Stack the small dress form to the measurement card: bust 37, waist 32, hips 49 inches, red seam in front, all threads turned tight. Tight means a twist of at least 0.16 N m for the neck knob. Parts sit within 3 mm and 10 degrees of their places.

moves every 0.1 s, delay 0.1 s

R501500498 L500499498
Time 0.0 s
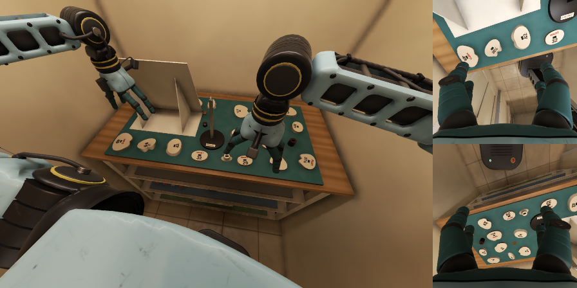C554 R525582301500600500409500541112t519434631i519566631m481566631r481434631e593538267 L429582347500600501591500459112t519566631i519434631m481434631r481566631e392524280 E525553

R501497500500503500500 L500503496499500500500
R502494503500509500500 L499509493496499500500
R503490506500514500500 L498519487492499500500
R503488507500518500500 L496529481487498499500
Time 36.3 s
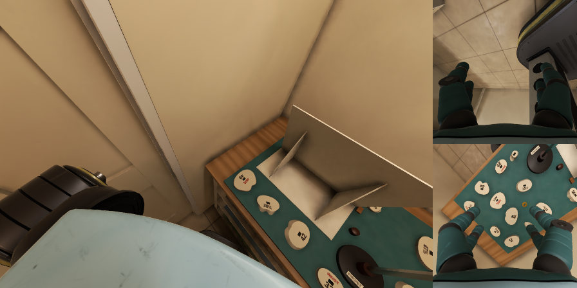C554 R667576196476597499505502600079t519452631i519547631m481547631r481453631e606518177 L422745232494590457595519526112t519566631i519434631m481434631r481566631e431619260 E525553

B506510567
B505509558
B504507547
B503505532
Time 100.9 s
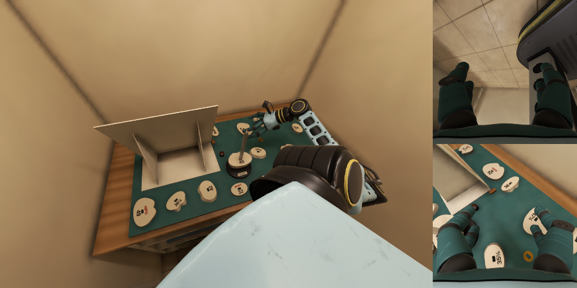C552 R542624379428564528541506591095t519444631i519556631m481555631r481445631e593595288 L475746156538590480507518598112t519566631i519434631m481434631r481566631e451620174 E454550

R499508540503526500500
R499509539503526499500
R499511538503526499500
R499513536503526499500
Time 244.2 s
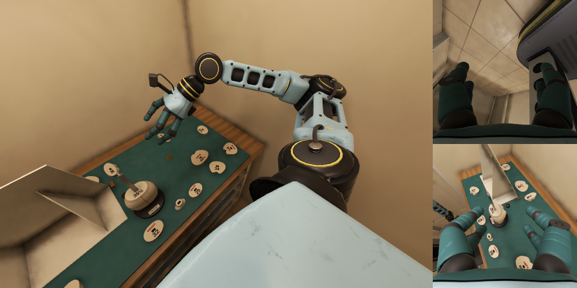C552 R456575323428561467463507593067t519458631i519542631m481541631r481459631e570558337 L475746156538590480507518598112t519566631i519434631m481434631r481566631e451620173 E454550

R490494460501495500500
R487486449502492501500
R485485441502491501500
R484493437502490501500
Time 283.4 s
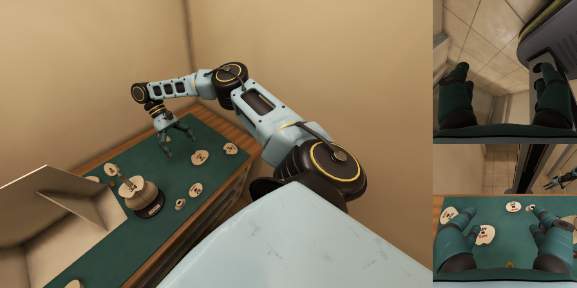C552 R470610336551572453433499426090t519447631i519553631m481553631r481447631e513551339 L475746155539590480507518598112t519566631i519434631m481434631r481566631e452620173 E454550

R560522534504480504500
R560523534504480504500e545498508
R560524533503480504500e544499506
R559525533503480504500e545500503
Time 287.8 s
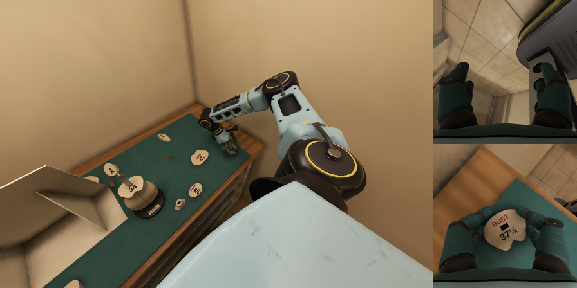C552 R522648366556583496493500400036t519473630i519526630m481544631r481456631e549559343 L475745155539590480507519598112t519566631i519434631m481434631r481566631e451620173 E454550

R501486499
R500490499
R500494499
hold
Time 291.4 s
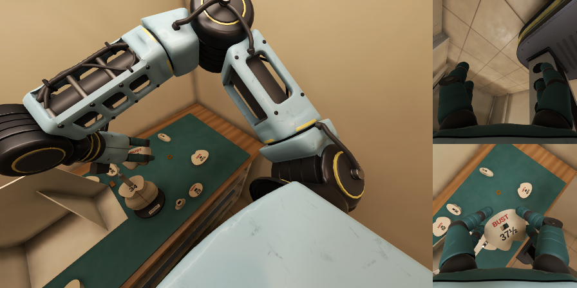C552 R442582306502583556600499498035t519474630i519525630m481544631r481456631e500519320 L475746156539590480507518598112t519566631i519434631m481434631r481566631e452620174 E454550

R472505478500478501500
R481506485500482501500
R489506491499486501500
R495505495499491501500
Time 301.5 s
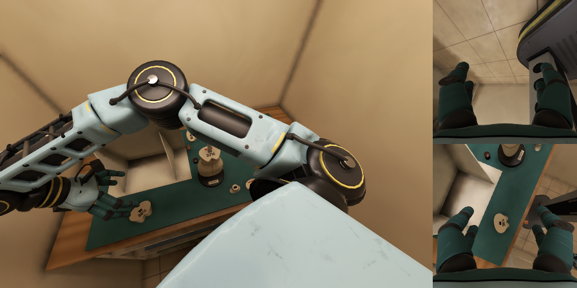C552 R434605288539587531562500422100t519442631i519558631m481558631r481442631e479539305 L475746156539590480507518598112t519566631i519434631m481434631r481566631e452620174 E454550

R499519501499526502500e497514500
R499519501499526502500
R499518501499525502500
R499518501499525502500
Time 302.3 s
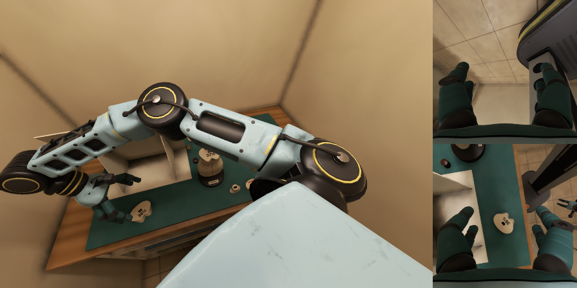C552 R433617287546589505510500400100t519442631i519558631m481558631r481442631e478548307 L475746156539590480507518598112t519566631i519434631m481434631r481566631e452620173 E454550

R498519500500526502500e503511506
R498519500500525502500e503510506
R498520500500525502500e504509507
R498520500500525502500
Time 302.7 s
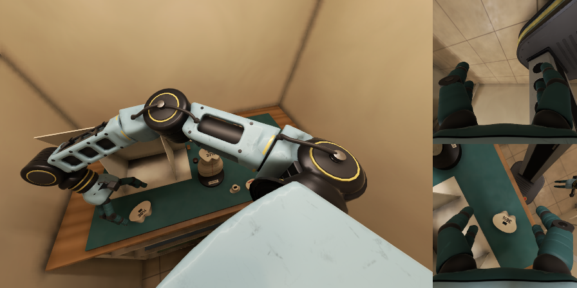C552 R432624287543590492481500402100t519442631i519558631m481558631r481442631e479552309 L475746156539590480507518598112t519566631i519434631m481434631r481566631e452620173 E454550

R499521500501525502500
R499521499501525502500
R499521499501525502500
R499520499501523502500
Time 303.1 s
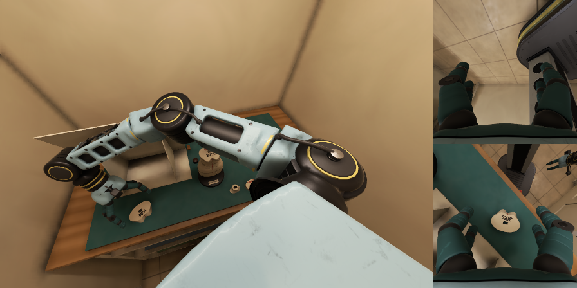C552 R431631287538591481455500411100t519442631i519558631m481558631r481442631e481556311 L475746156539590480507518598112t519566631i519434631m481434631r481566631e452620173 E454550

R499518500500519502500
R500515500500514501500
R501509500500509501500
R501504500
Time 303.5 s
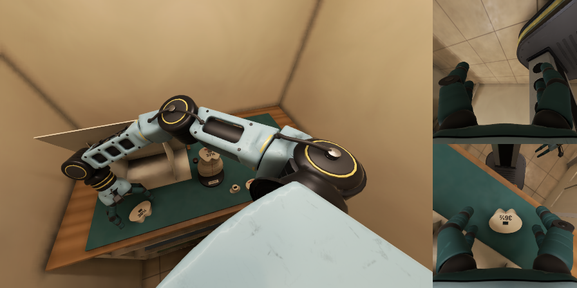C552 R430637286532591474436500423100t519442631i519558631m481558631r481442631e483560314 L475746156539590480507518598112t519566631i519434631m481434631r481566631e452620173 E454550

R501501500
hold
hold
R502508498
R502517497e496507493
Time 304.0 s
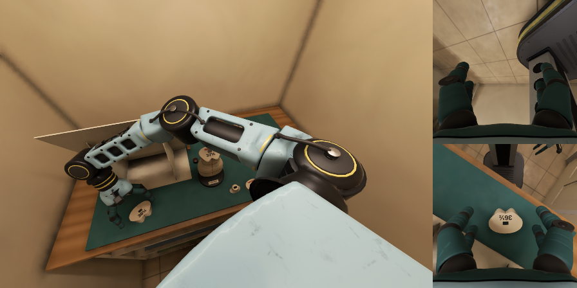C552 R430637286531591473435500424100t519442631i519558631m481558631r481442631e483560315 L475746156539590480507518598112t519566631i519434631m481434631r481566631e452620173 E454550

R502525497500499500500
R501529498
R501527499
R502523500t500505500i500494500m500494500r500506500
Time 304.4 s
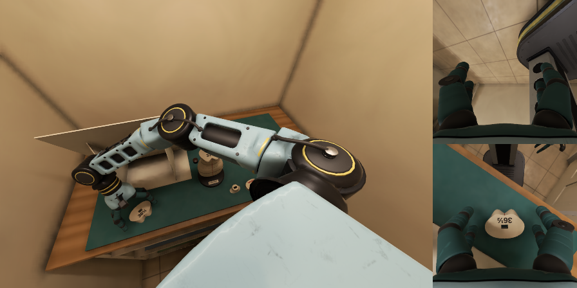C552 R430647285532591473436500423100t519442631i519558631m481558631r481442631e482565311 L475746156539590480507518598112t519566631i519434631m481434631r481566631e452620174 E454550

R502515500t500511500i500488500m500488500r500512500
Rt500511500i500488500m500488500r500512500
R501503500t500511500i500489500m500489500r500511500
Rt500511500i500489500m500501500r500499500
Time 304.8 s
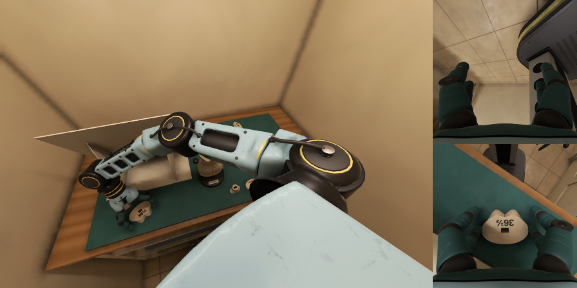C552 R430650285531591474436500423076t519454631i519546631m481550631r481451631e482568310 L475746156539590480507518598112t519566631i519434631m481434631r481566631e452620174 E454550

Rt500511500i500489500
Rt500511500i500488500
Rt500499500i500499500m500494501r500506501
Rt500503499i500493499m500485500r500515500
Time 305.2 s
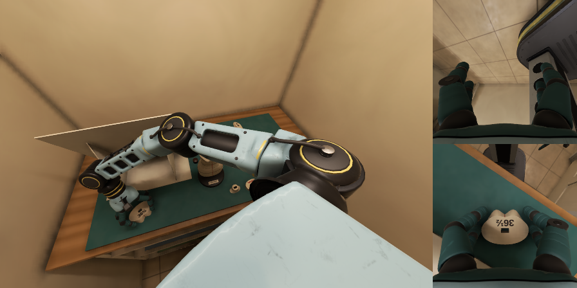C552 R430651285531591474436500423054t519465631i519535631m481551631r481449631e482568310 L475746156539590480507518598112t519566631i519434631m481434631r481566631e452620174 E454550

R502498500t500503499i500493499m500484500r500516500
R502495500t500505499i500493499
R501491500
R501488500
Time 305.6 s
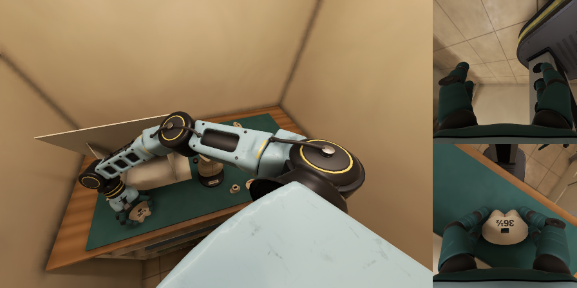C552 R430650285531591474436500423045t519468630i519530630m481549631r481451631e482568310 L475746156539590480507518598112t519566631i519434631m481434631r481566631e452620174 E454550

R501487500
R502487500
R502490500
hold
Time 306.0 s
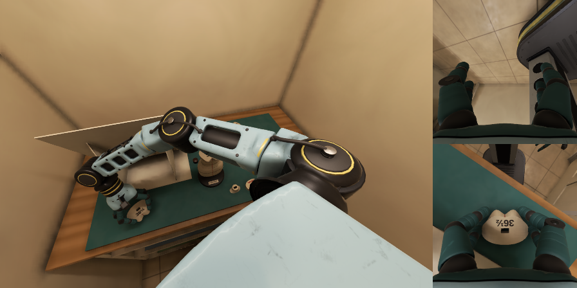C552 R430646285531591474436500423044t519468630i519529630m481549631r481451631e482565311 L475746156539590480507518598112t519566631i519434631m481434631r481566631e452620174 E454550

hold
hold
R501499500
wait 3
R502486500
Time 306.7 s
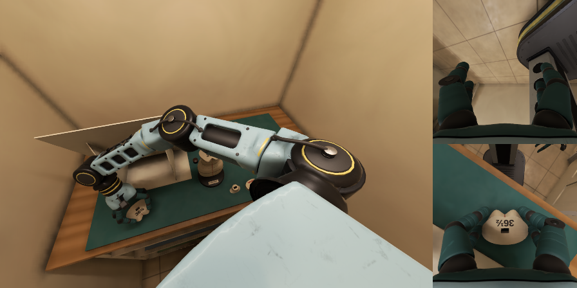C552 R430645285531591474436500423044t519468630i519529630m481549631r481451631e482565312 L475746156539590480507518598112t519566631i519434631m481434631r481566631e452620174 E454550

R503471500500501500500
R504453501501502500500e507468516
R507441502500503500500e511461519
R511433505500504500500e516457521
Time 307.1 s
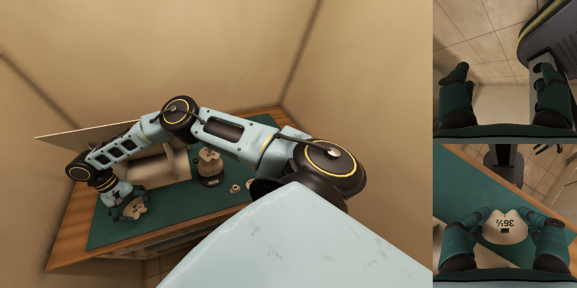C552 R431633286530592474434500425044t519468630i519529630m481549631r481451631e484557316 L475746156539590480507518598112t519566631i519434631m481434631r481566631e452620173 E454550

R516430508500505500500e521457523
R522431511500506500500e528458525
R528432514499507500500e534460526
R535436518499508499500e541463527
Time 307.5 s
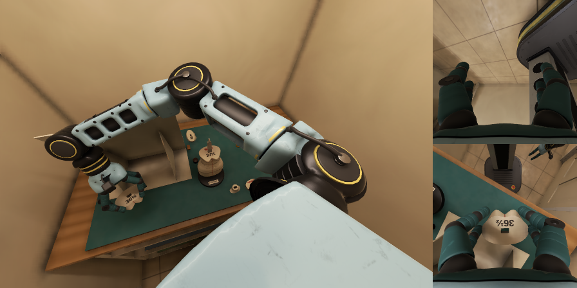C552 R435614288528592473430500428044t519468630i519529630m481549631r481451631e490546322 L475746156539590480507518598112t519566631i519434631m481434631r481566631e452620173 E454550

R541441522499509499500e547467527
R548448525500510499500e554473528
R552454528499511499500e560477526
R557461530500511499500e566482524
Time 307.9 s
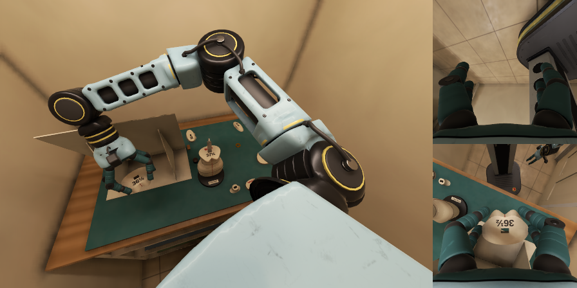C552 R447596295525592469423500436044t519468630i519529630m481549631r481451631e504534331 L475745156539590480507518598112t519566631i519434631m481434631r481566631e451620173 E454550

R560467532499512499500e570488520
R563474533500512499500e573495517
R564479535499513499500e575502512 Le500500500
R565485535500513499500e576508507
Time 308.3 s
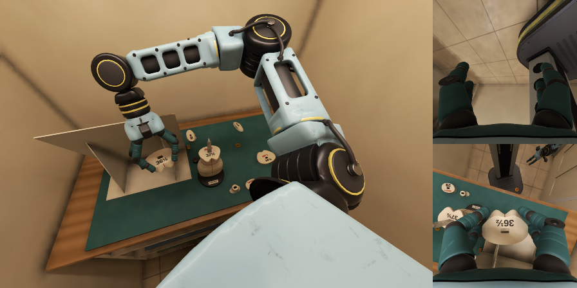C552 R466585306521592466416499446044t519468630i519529630m481549631r481451631e526530339 L475746156538590480507518598112t519566631i519434631m481434631r481566631e452620173 E454550

R565489536500513499500e575515502
R563495534500513499500e571520497
R558499531500513498500e564523493
R547505525500513498500
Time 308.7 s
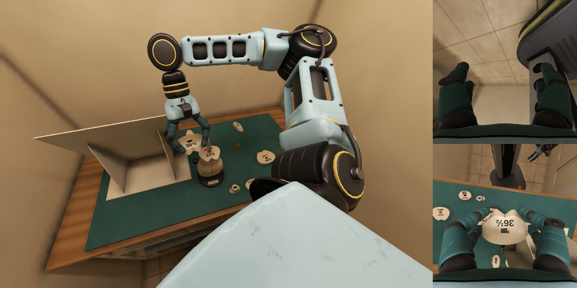C552 R485582317515592463409499460044t519468630i519529630m481549631r481451631e550533340 L475746155538590480507519598112t519566631i519434631m481434631r481566631e452620173 E454550

R534508518500511499500
R520508510500507499500
hold
hold
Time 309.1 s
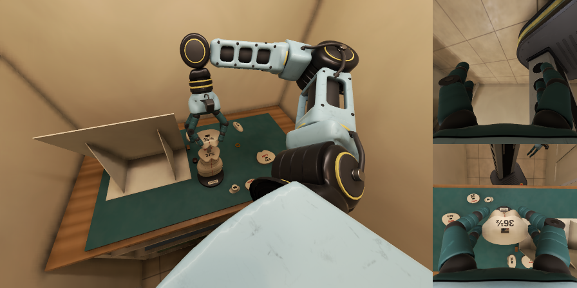C552 R496584323511592461405499470044t519468630i519529630m481549631r481451631e565540338 L475745156538590480507519598112t519566631i519434631m481434631r481566631e451620173 E454550

hold
hold
hold
hold
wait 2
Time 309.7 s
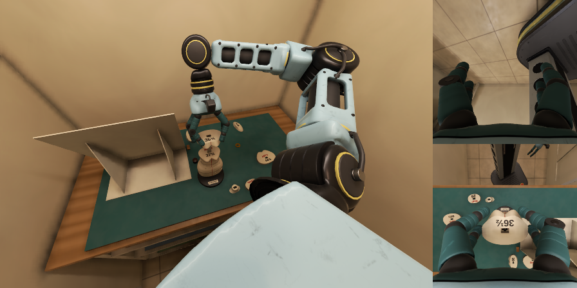C552 R496584323512591461404500471044t519468630i519529630m481549631r481451631e565541338 L475745156538590480507518598112t519566631i519434631m481434631r481566631e451620173 E454550

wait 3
R499500501
R499501503
R499501503
R499502503
hold
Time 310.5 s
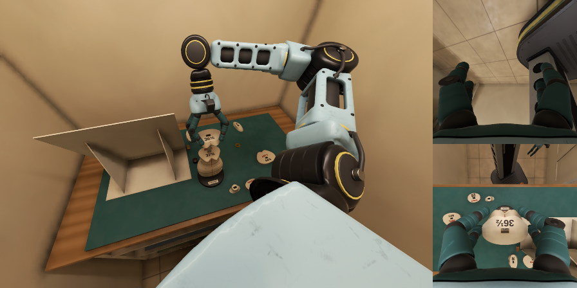C552 R496585324512591461404500471044t519468630i519529630m481549631r481451631e565540338 L475745156538590480507518598112t519566631i519434631m481434631r481566631e451620173 E454550

R500502500
R500502499500501500500
R500503499
R500505499
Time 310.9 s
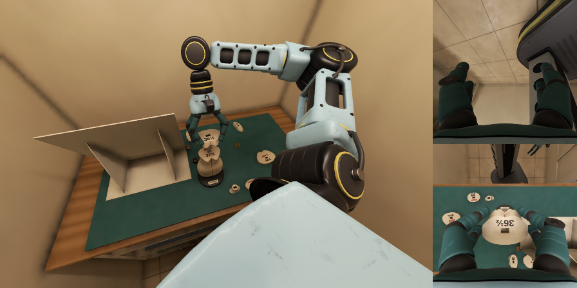C552 R496586325512591461404500471044t519468630i519529630m481549631r481451631e565541338 L475745156538590480507518598112t519566631i519434631m481434631r481566631e451620173 E454550

R500508499
R501510499
R501511499
R501512499
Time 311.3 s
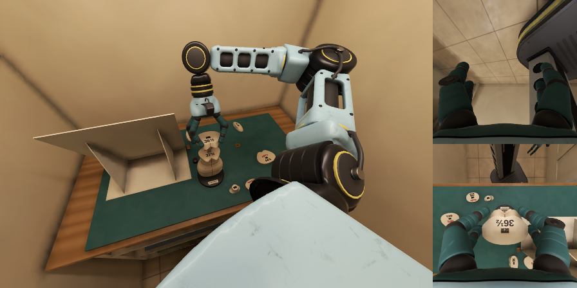C552 R495588325511591461404500471044t519468630i519529630m481549631r481451631e565541338 L475745156538590480507518598112t519566631i519434631m481434631r481566631e451620173 E454550

R500513498
R500516498
R500520499
R500526499
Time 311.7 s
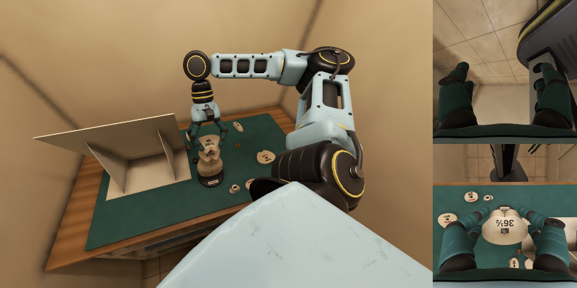C552 R495594325512591461404500471044t519468630i519529630m481548631r481451631e565543339 L475745156538590480507518598112t519566631i519434631m481434631r481566631e451620173 E454550

R500529499
R501527499
R500521499i500501500m500487500r500514500e499502501
R500512499t500494502i500507502m500492501r500509501
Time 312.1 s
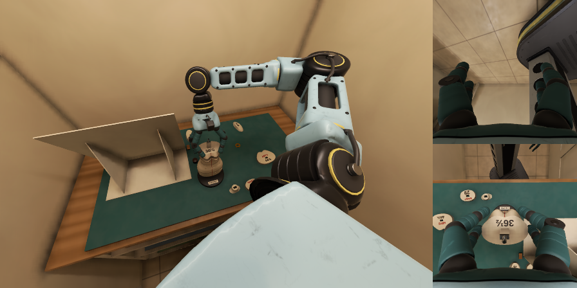C552 R495603325512591461404500471044t519468630i519529630m481548631r481451631e565545339 L475745155538590480507518598112t519566631i519434631m481434631r481566631e451620173 E454550

Rt500482502i500520502m500502501r500498501
Rt500476500i500527500m500509500r500492500
Rt500481499i500522499m500509500r500491500
hold
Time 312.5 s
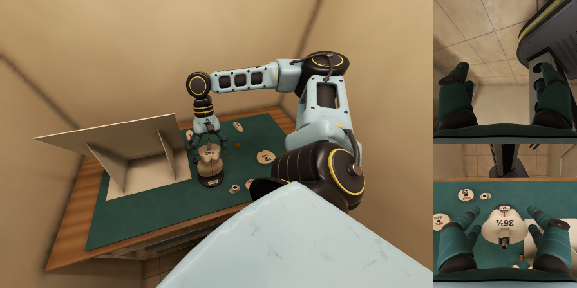C552 R495604325511591461404500471090t519446632i519552632m481555632r481445631e565545339 L475746156538590480507518598112t519566631i519434631m481434631r481566631e452620173 E454550

Ri500506499
Rr500499500
Rt500499500
R500493502t500496500i500504500m500504500r500497500
R498481507
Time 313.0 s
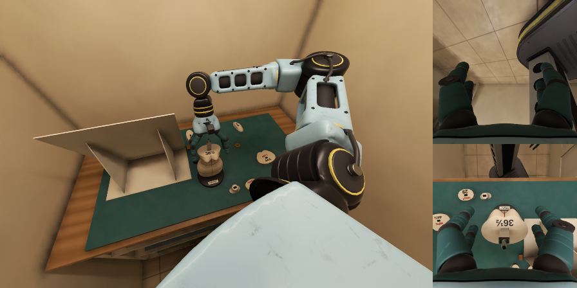C552 R495604325511591461404500471099t519442631i519558631m481558631r481442631e565545339 L475746156538590480507519598112t519566631i519434631m481434631r481566631e452620173 E454550

R496467514500499500500
R494455522500497500500
R496458531500492500500
R502471538500485500500
